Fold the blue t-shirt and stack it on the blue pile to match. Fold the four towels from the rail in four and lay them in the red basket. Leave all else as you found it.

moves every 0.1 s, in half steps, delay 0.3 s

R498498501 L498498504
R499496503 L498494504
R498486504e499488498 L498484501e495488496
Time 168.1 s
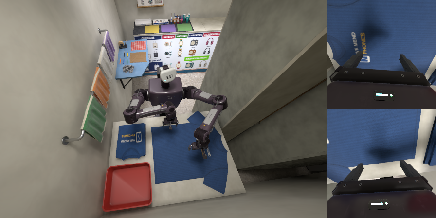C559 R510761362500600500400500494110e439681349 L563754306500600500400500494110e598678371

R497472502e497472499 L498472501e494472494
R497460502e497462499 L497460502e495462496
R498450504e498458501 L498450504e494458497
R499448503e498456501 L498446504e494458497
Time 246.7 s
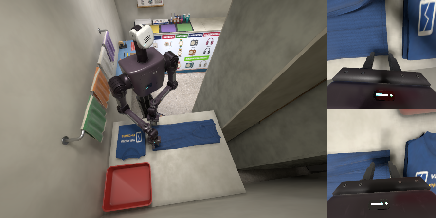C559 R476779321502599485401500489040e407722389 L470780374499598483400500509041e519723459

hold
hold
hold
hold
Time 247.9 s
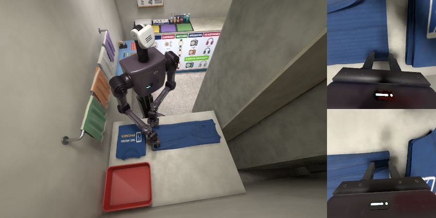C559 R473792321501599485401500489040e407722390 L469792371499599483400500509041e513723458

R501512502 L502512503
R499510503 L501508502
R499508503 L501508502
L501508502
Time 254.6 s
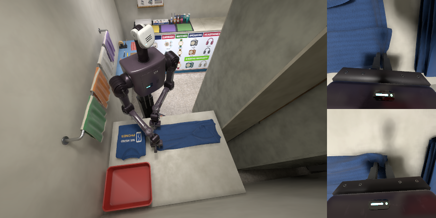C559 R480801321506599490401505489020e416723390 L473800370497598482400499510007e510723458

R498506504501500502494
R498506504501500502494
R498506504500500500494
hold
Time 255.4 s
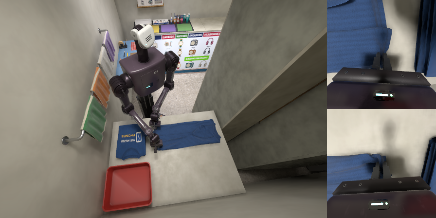C559 R480801321507599490401506489008e416723390 L473800370497598482400499510007e510723458

L502506503e512500493
Le533500486
Le544500480
Le545500477
Le543498474
Le541494470
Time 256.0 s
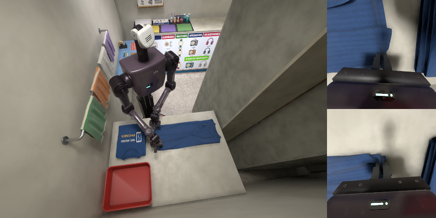C559 R480801321507599490401506489008e416723390 L473800370498598482400499510007e513723457

Le539492464
Le537490460
Le534488458
Le533486454
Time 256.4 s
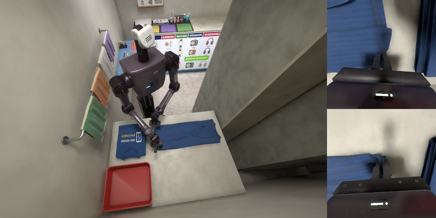C559 R480801321507599490401506489008e416723390 L473800370498598482400500510007e523723451

Le532484447
Le530480444
Le527476439
Le524470436
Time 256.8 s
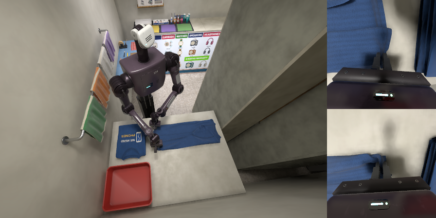C559 R480801321507599490401506489008e416723390 L473800370498598482400499510007e531720442

Le520466434
Le517460428
Le512456427
Le504452426
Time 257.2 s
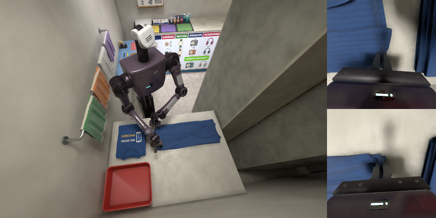C559 R480801321507599490401506489008e416723390 L473800370498598482400499510007e537715430

Le498448428
R500500504 L504500502e495452438
R503486505499500503500 L506486503e504470466
R505470504497500502500 L509470504e512484489
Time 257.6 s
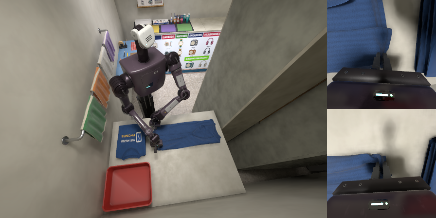C559 R480801321507599490401506489008e416723390 L473801370498598482400499510007e540705414

R507458505495500503500 L512460505499500498500
R511452507495500503500 L514454504
R514450504495500503500 L514452504
R515450503495500503500 L516452505
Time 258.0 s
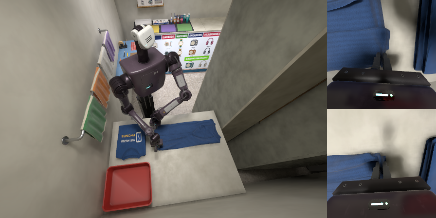C559 R481798321506599489401505489007e415723390 L474797370498599483400499510007e542698406

R517448502495500503500 L518450504501498497500
R518446504496500500500 L520448503e518480495
R521444504 L521446504e522466485
R525444507 L526444506e525464488
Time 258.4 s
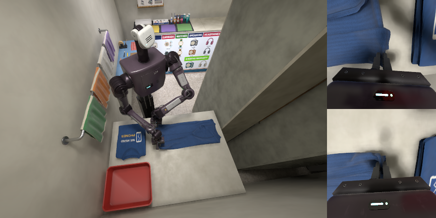C559 R484786322504599484401502489007e412723387 L478785370499598482400500510007e547695407

R529444507 L529444507501500497500e527468494
R531444506 L531444506e525456488
R533444506499500498500 L532446505e529438482
R533446506 L533448506e529436486
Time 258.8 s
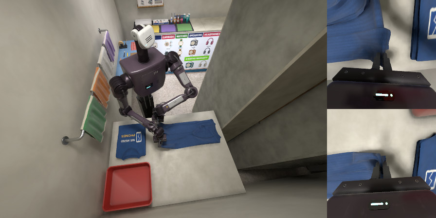C559 R489774323504598483401502489007e412723384 L483773371500598483400501509007e552689405

R536448507 L535450505501500497500e528436489
R536452507502500499500 L536454507e526428490
R536456507 L536458507e528426496
R538460506499500498500 L538460506501500497500e528438505
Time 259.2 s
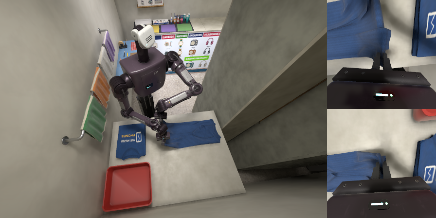C559 R497761324505598483401503489007e416723379 L490761372501599483400502509007e558677402

R539464508499500498500 L538464506e526454513
R539466508 L537466504e528448517
R536468507 L537470504e522450519
R536470507501500497500 L535472505
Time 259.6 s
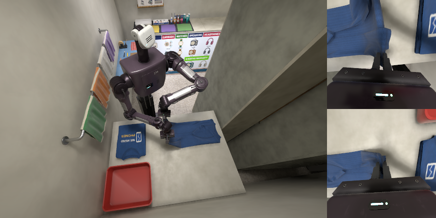C559 R505752325506598483401504489007e424722375 L499752373502599483400504509007e564663401

R533476506 L533476506501500497500
R526482506 L526482506
R511490503 L512490505
R501496502499500498500
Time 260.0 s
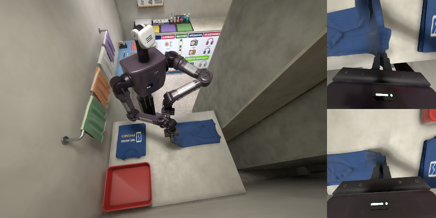C559 R514746326507598484401505489007e431721371 L507746373502599483400504509007e570653406

hold
L496500500
hold
hold
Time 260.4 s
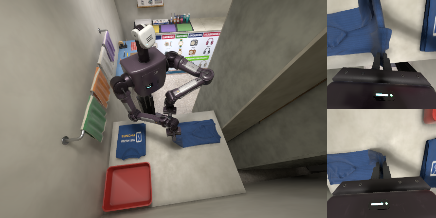C559 R517744327507598483401505489007e434720370 L510744374503599483401505509007e572651409

R498498501 L498500501
R497498502
L497500502
hold
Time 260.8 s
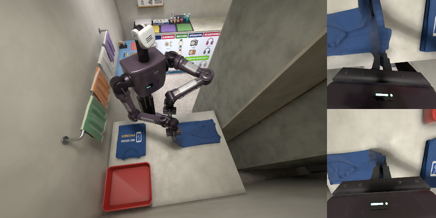C559 R517744326507598483401505489007e434720370 L510744374503599484401505509007e572651408

hold
hold
hold
B503506500
B510518500
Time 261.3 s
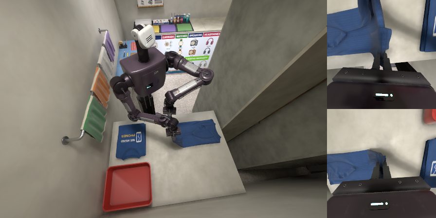C559 R516744327507598483401505489007e434720370 L510744374503599484401505509007e572651408

B518531500
B524540500
B526545500
B525543500
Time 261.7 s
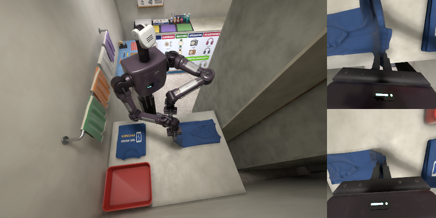C559 R520744327508598483401506489007e438720371 L513744374504599484401506509007e575651409

B521535500
B514523500
hold
B500500500
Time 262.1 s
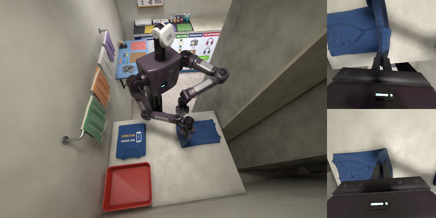C559 R543744329507598483401505489007e460720373 L537745376503599484400504509007e597651411

B499499500
B500501500
B502503500
B503505500
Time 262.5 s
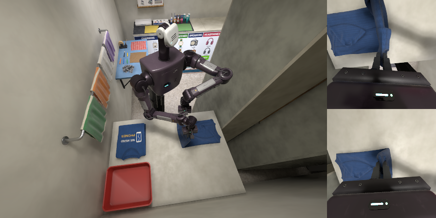C559 R549744330507598483401505489007e465720374 L542744377503599483401505509007e603651410

R505500502 B503506500
B503505500
B503505500
B504506500
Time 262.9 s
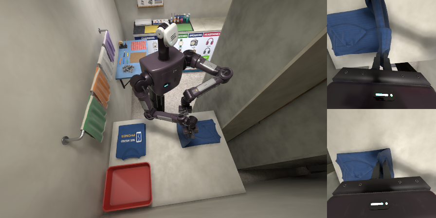C559 R550744330507598483401505489007e467720374 L544745377503599484401505509007e605651412

B504507500
B504507500
B504508500
B505508500
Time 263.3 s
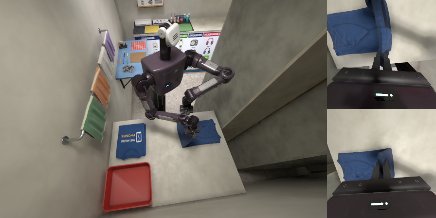C559 R553744330507598483401506489007e470720374 L546744377504599483401505509007e608651412

B505509500
B505509500
B505509500
B505509500
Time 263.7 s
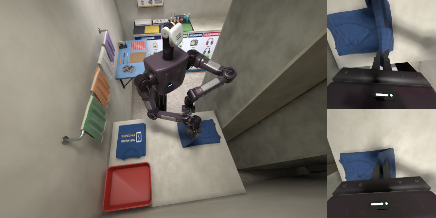C559 R557744330507598483401505489007e474720374 L550744378503599483401505509007e612651412

B505509500
B506509500
B506509500
B505509500
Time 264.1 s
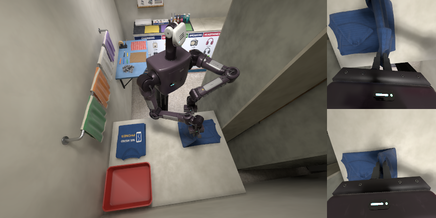C559 R562744331507598483401505489007e479720375 L555744378503599484401505509007e616651413

B505508500
B505508500
B504508500
B504508500
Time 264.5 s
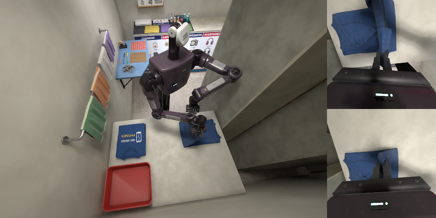C559 R566744331507598483401505489007e483720375 L560745378503599484401505509007e621651413

B504507500
B504507500
B504506500
B503505500
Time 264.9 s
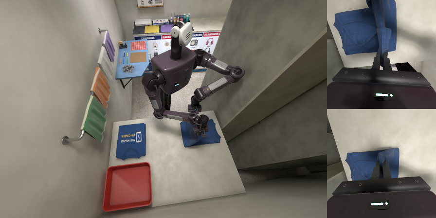C559 R570744332507598483401505489007e487720376 L563744379503599484401505509007e625651414

B503505500
B502504500
B502503500
B501502500
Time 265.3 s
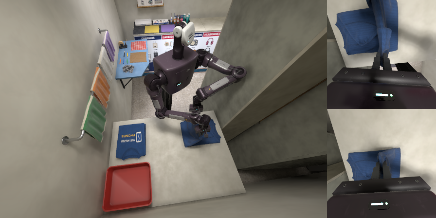C559 R573744332507598483401505489007e490720376 L567745379503599484401505509007e628651414

B501502500
hold
hold
hold
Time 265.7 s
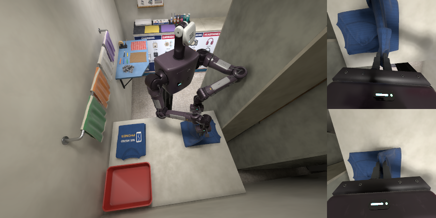C559 R575744332507598483401505489007e492720376 L568744379503599483401505509007e630651414

hold
hold
hold
hold
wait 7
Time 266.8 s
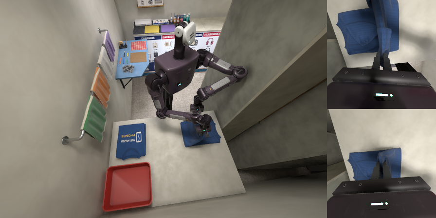C559 R575744332507598483401505489007e492720376 L568744379503599484401505509007e630651414

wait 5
R497498499 B500500501
R495498498 L497498499 B500500502
R494498497500502500500 L495498496500502500500 B499499504
R491500496500504500500 L494500494500504500500 B498499507
R487498493500504500500 L494500494500504500500 B498499509
R486498492500504500500 L493498495500504500500 B498499510
R485498490500504500500 L493498492500504500500 B498499511
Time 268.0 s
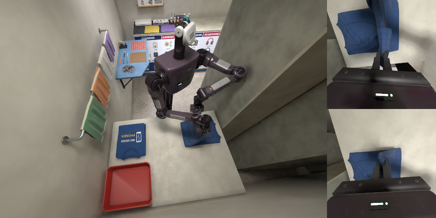C559 R575744332507598483401505489007e492720376 L568744379503599484401505509007e630651414

R484500488500506500500 L493498488499506498500 B498499513
R483498487500506500500 L492498486499506498500 B497498515
R479498484498506501500 L490498487500506500500 B497498517
R475498484498508501500 L489498485500508500500 B496498518
